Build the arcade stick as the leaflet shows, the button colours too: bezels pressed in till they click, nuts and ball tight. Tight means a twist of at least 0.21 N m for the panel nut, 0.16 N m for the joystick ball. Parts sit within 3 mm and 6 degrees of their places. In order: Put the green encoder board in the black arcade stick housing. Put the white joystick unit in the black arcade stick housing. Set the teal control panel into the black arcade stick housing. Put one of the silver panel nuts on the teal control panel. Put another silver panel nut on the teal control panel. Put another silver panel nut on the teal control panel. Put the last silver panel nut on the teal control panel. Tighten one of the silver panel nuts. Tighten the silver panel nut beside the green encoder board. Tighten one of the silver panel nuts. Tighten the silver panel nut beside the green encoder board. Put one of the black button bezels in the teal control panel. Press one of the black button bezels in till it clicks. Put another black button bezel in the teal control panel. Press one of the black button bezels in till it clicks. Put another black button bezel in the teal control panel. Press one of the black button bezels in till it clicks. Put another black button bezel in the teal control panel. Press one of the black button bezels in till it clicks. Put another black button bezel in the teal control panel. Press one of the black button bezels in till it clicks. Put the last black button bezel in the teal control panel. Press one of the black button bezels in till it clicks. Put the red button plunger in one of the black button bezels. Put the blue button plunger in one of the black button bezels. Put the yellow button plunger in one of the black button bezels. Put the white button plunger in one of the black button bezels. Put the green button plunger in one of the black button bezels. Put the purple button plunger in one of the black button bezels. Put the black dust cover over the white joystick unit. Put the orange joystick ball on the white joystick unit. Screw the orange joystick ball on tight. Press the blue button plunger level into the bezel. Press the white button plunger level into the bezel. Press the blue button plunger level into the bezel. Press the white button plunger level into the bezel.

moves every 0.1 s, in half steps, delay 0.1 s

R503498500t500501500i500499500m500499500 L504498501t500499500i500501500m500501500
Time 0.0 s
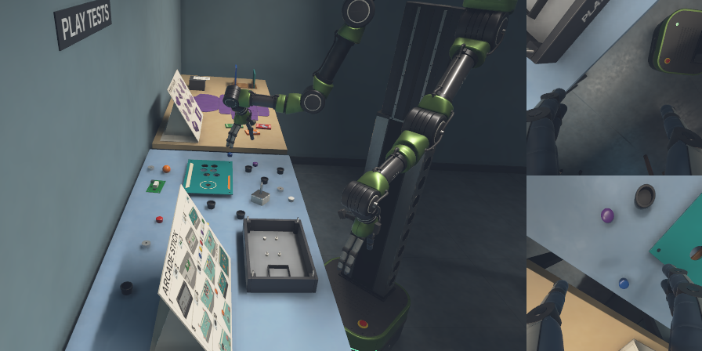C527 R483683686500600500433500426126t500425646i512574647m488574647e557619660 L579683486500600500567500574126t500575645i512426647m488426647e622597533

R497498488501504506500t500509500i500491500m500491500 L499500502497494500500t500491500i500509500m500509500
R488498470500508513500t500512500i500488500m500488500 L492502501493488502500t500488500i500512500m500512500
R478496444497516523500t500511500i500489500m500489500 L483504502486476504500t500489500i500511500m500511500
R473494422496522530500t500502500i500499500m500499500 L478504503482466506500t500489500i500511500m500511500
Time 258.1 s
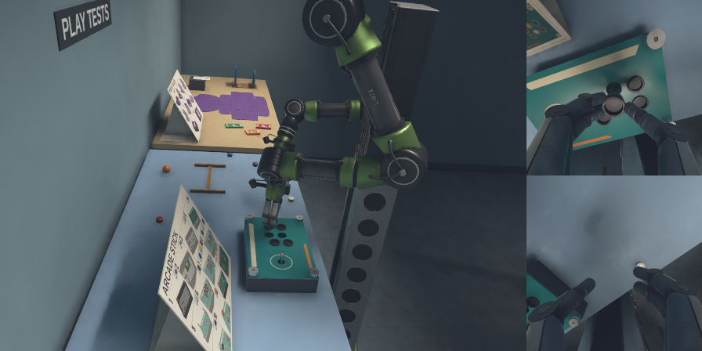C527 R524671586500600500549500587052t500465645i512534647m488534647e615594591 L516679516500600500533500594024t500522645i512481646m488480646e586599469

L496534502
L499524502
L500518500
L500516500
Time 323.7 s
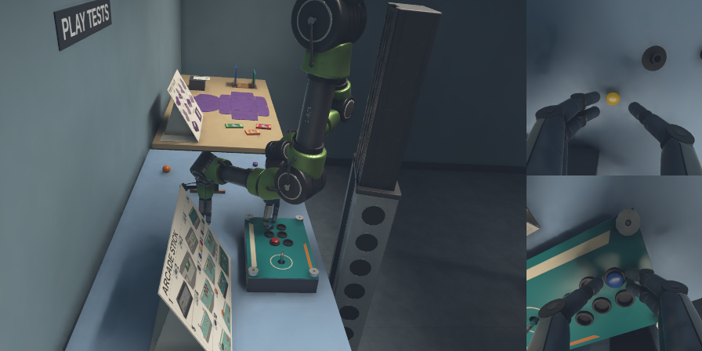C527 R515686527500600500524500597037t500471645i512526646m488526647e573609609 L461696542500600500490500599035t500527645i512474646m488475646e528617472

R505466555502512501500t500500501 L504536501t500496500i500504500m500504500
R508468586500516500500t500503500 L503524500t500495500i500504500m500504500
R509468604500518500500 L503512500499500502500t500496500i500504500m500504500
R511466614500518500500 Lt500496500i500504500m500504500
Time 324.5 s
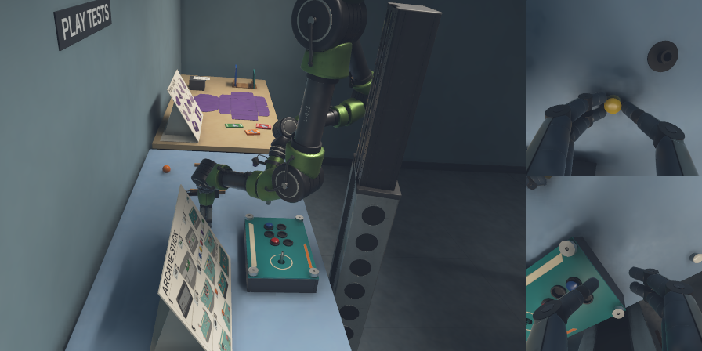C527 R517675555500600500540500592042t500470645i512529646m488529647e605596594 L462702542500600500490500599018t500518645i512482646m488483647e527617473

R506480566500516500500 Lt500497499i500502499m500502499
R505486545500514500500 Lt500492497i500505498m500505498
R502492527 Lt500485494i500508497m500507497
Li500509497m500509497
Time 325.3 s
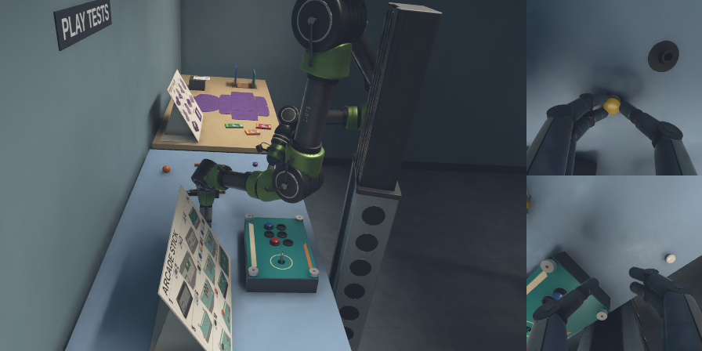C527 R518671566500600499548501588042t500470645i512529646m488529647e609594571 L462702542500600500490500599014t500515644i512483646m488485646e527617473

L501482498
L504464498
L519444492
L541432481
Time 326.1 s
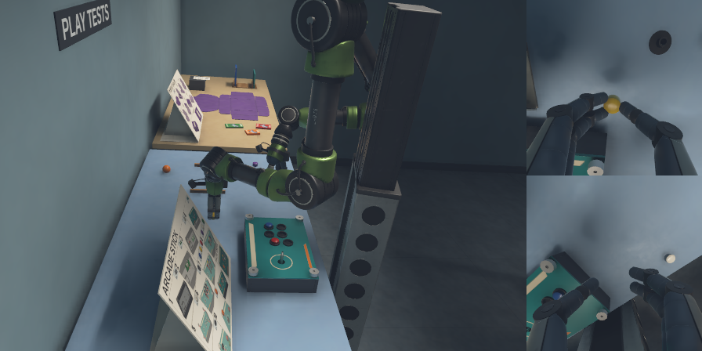C527 R518671566500600499548501588042t500470645i512529646m488529647e609594571 L472686537499600500490500599014t500515644i512483646m488485646e540616462

L616454447
L619462447
L622472446
L622480446
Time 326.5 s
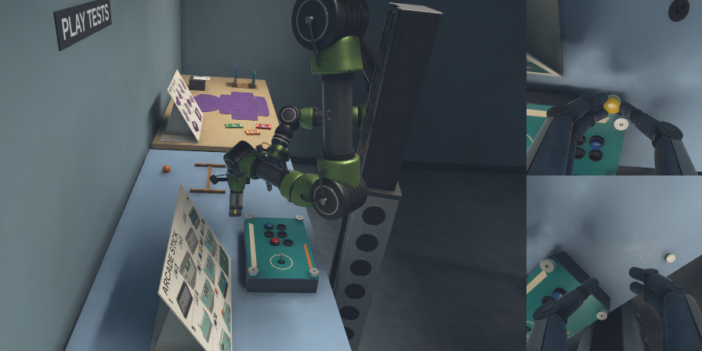C527 R518671566500600499548501588042t500470645i512529646m488529647e609594571 L491679529499600500490500599014t500515644i512483646m488485646e552611446

L615486449
L604492453
L584496462
L564498471
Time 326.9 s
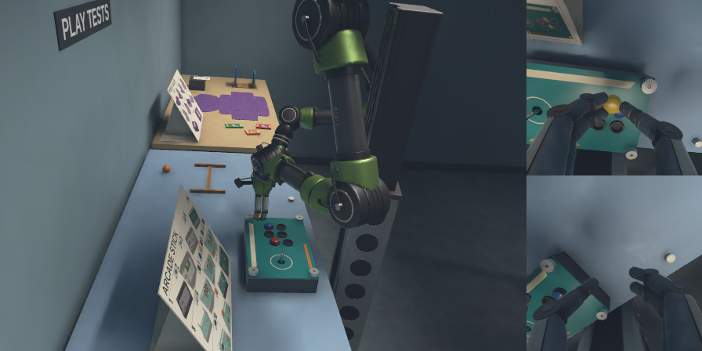C527 R518671566500600500548501588042t500470645i512529646m488529647e609594571 L510676521499600500490500599014t500515644i512483646m488485646e553604428

L542498482
L527500488
L515500494t500489496i500512496
hold
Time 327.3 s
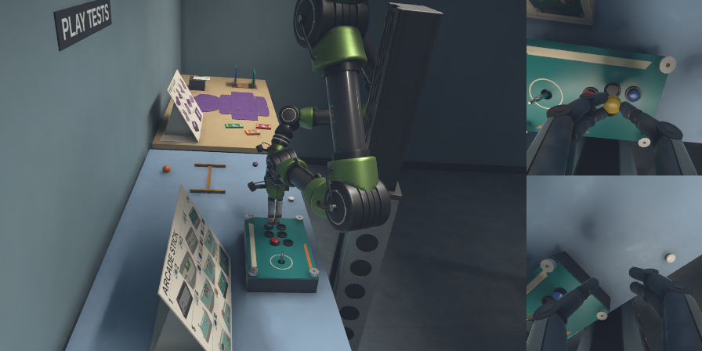C527 R518671566500600500548500588042t500470645i512529646m488529647e609594571 L517676517499600500490500599014t500515644i512483646m488485646e549601421

hold
hold
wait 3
L500500503
hold
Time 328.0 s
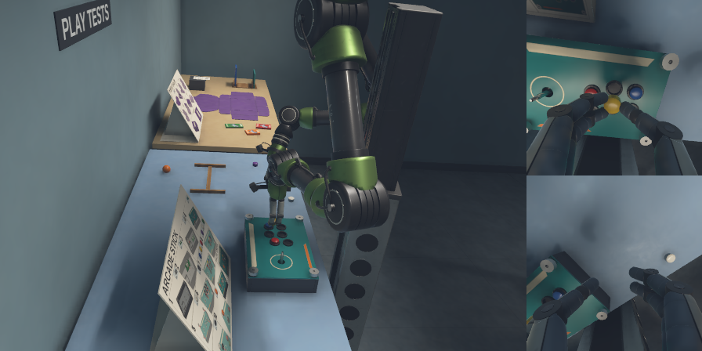C527 R518671566500600500548500588042t500470645i512529646m488529647e609594571 L517676517500600500490500599014t500515645i512483646m488485646e549601421

hold
L499500502
hold
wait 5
L493520499
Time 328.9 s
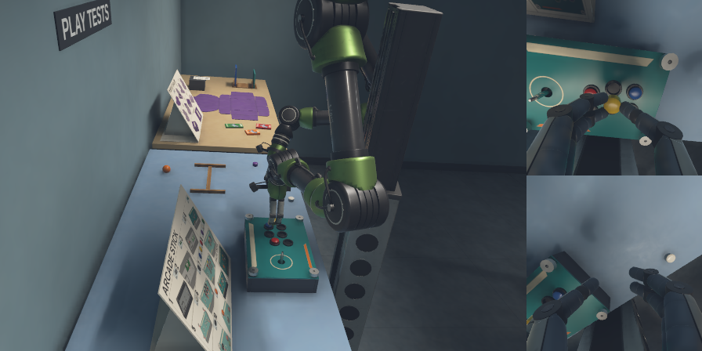C527 R518671566500600500548500588042t500470645i512529646m488529647e609594571 L517676517500600500490500599014t500515645i512483646m488485646e549601421

L488538498
L488548498
L493544499
L497534500
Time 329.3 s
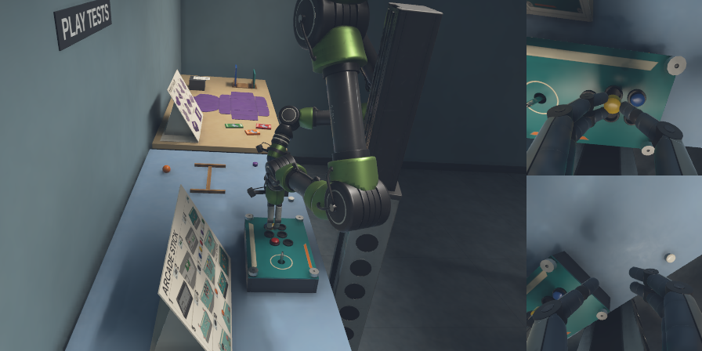C527 R518671566500600500548500588042t500470645i512529646m488529647e609594571 L516682517500600500490500599014t500515645i512483646m488485646e550602423

L497526500
L499518502
L500514500
L500508500
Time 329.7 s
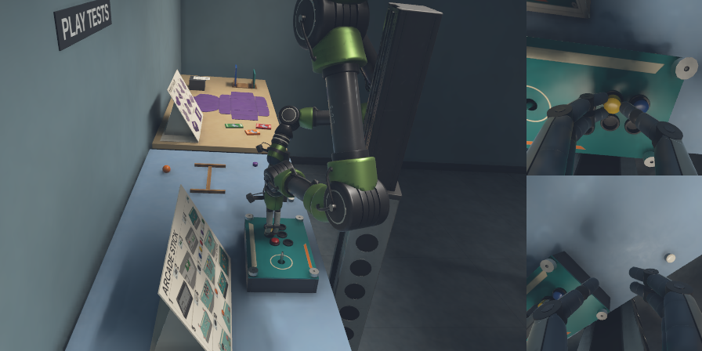C527 R518671566500600500548500588042t500470645i512529646m488529647e609594571 L516686517500600500490500599014t500515645i512483646m488485646e550603425

hold
hold
hold
Lt500495498i500506498m500505498
Lt500501500i500501500m500501500
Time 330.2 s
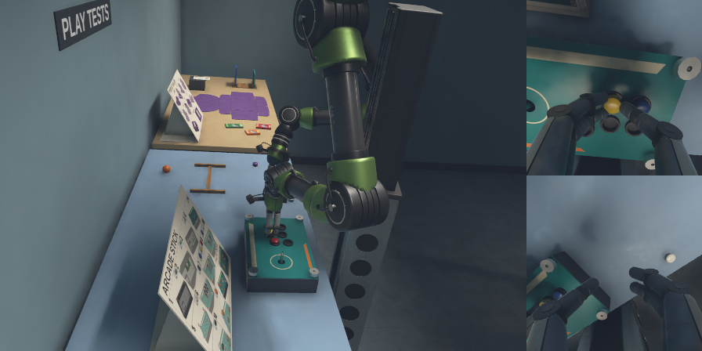C527 R518671566500600500548500588042t500470645i512529646m488529647e609594571 L516687517500600500490500599014t500516645i512483646m488485646e550603425

Lt500501500i500498500m500498500
Lt500502500i500497500m500497500
Lt500503500i500496500m500496500
Li500497500
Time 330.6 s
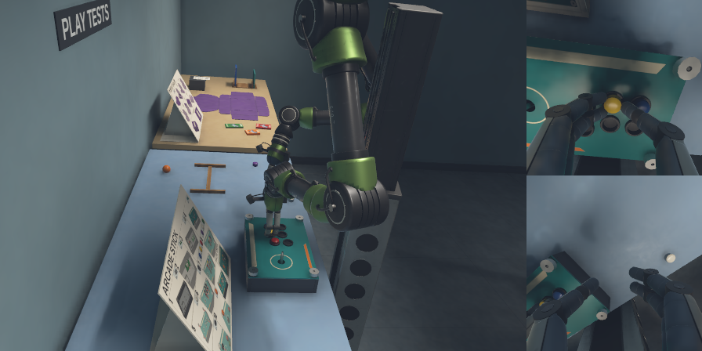C527 R518671566500600500548500588042t500470645i512529646m488529647e609594571 L516687517500600500490500599020t500519645i512480646m488483646e550603425

Lm500497500
Lt500502500m500497500
hold
hold
Lt500502501
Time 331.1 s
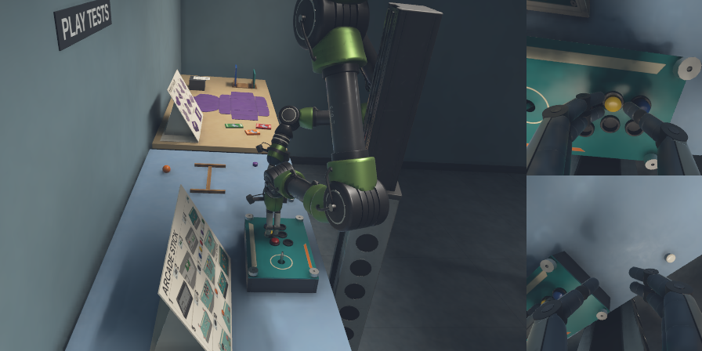C527 R518671566500600500548500588042t500470645i512529646m488529647e609594571 L516687517500600500490500599026t500521645i512478647m488479646e550603425

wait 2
R477494507500498500500 L499486502t500510500i500493500m500492500
R450488511500494500500 L496470502t500512500
R416478522500488500500 L477450497500498500500t500513500
R393474532500484500500 L452436493500496500500t500511501
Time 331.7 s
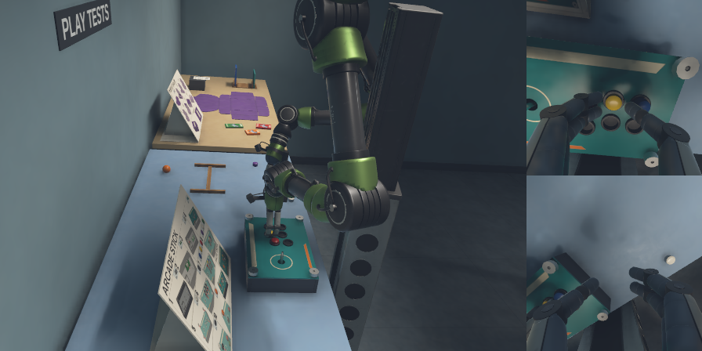C527 R514670567500600500547501588042t500470645i512529646m488529647e604598570 L516684517499600500490500599038t500528645i512473647m488473646e551603425

R381472546500480500500 L428424484500494500500t500502500
R380474560501480498500 L415414481500492500500t500497500i500499500
R392480578501480498500 L411410480500492500500
R408486596500482500500 L413414481500492500500
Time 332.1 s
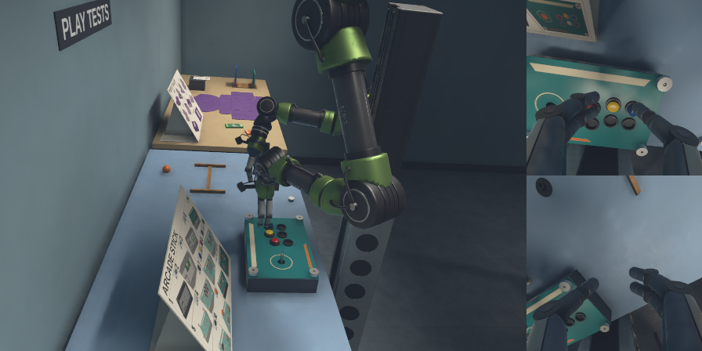C527 R498667572500600500538500592042t500470645i512529646m488529647e588607569 L506674515500600500487500599045t500533645i512472647m488471646e561603431

R436498613500486500500 L426428484498492499500
R463508624500490500500 L444444486498492499500t500499500
R496520627 L466466491
R523528626
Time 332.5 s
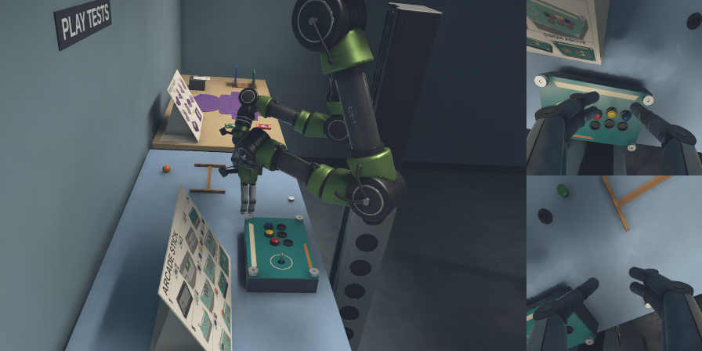C527 R485666592500600499530501596042t500470645i512529646m488529647e565615569 L493660512500600500482500598043t500531645i512471647m488471646e566606445

R547536617503504500500
R565540611503508500500
R580546599503514500500
R589548591501518498500
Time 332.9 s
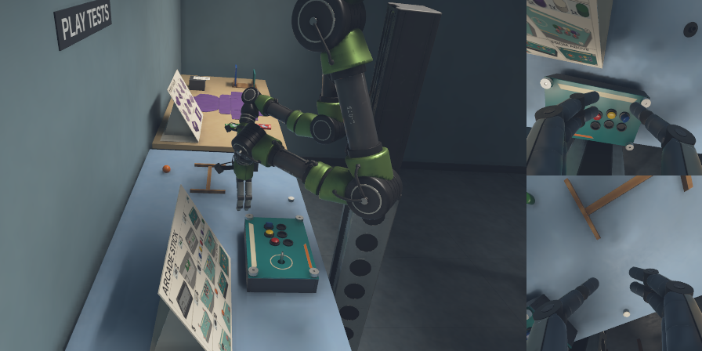C527 R492672612499600499531501595042t500470645i512529646m488529647e558616568 L492659512500600500481500598042t500530645i512471647m488471646e566607446

R597550580501522498500
R605552571501526498500
R612554559502532497500
R616556541502538497500
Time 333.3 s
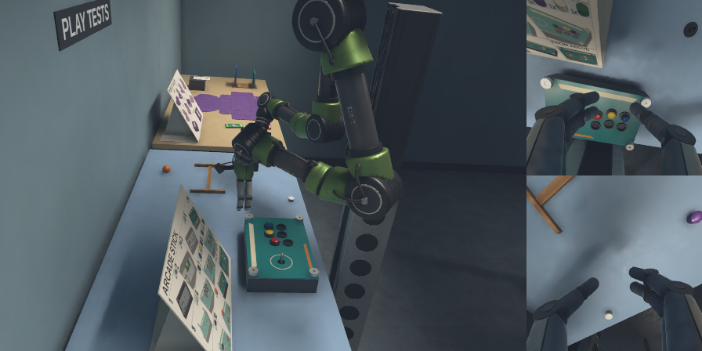C527 R507680625499600499543502590042t500470645i512529646m488529647e554616565 L492659512500600500481500598042t500530645i512471647m488471646e566607446

R613554521502542497500
R607550501502546497500
R593544480501546498500
R580538461501548498500
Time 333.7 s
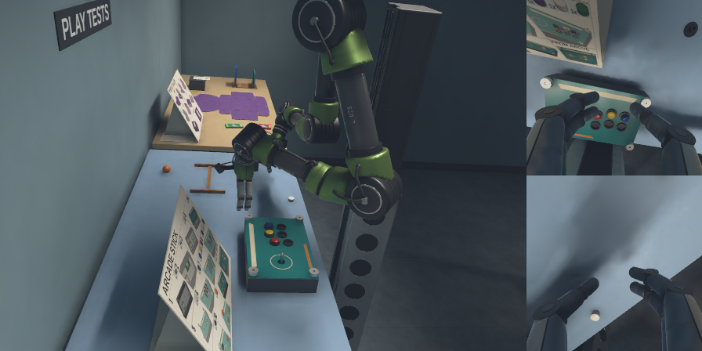C527 R523687630499600499560501580042t500470645i512529646m488529647e552615561 L492659512500600500481500598042t500530645i512471647m488471646e566607446

R566532443501548498500
R553526430502548497500
R540520414502546497500
R529514406501546498500
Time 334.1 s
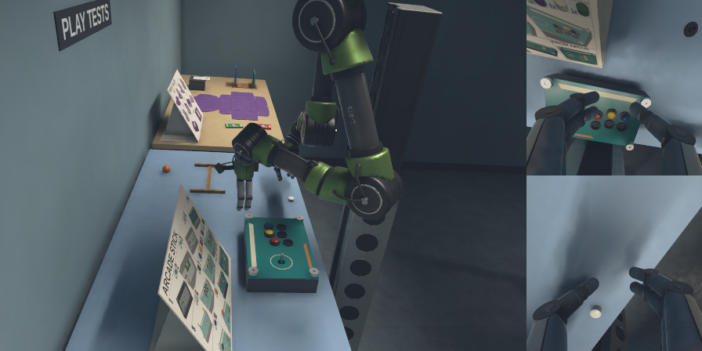C527 R536693621499600500581501558042t500470645i512529646m488529647e546611547 L492659512500600500481500598042t500530645i512471647m488471646e566607446

R517510398501544498500
R510504398500542500500
R501502409500536500500
R498500429500528500500
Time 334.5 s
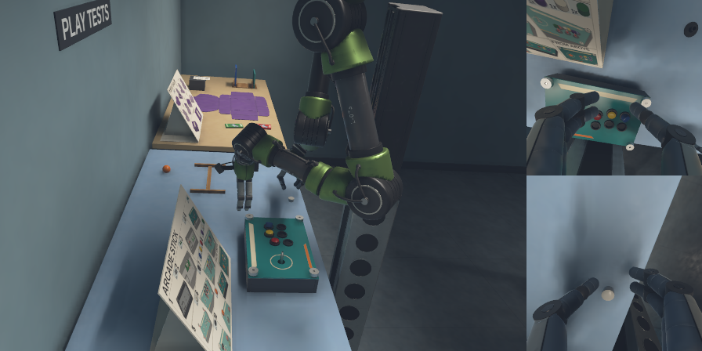C527 R539695606500600500592500539042t500470645i512529646m488529647e539606536 L492659512500600500481500598042t500530645i512471647m488471646e566607446

R496500456
hold
hold
hold
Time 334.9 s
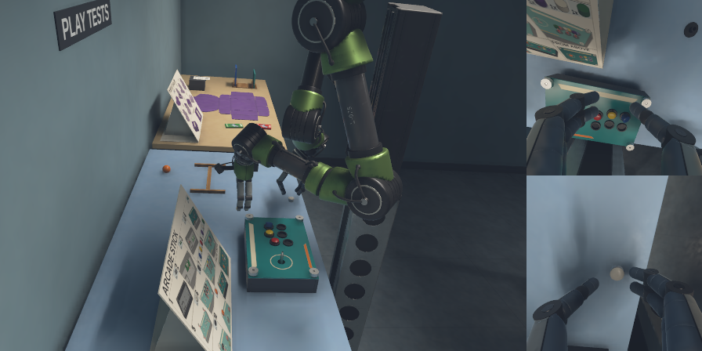C527 R538695597500600501596500528042t500470645i512529646m488529647e531601529 L492659512500600500481500598042t500530645i512471647m488471646e566607446

hold
hold
R502516501t500504500i500496500m500496500
R503530502t500505500i500495500m500495500
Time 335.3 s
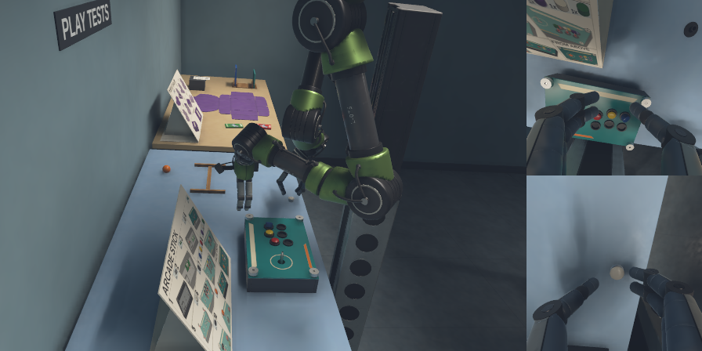C527 R538695597500600500596500528042t500470645i512529646m488529647e531601529 L492659512500600500481500598042t500530645i512471647m488471646e566607446

R503540502
R503536502t500505500i500495500m500495500
R503524502t500505500i500495500m500495500
R502512501m500495500
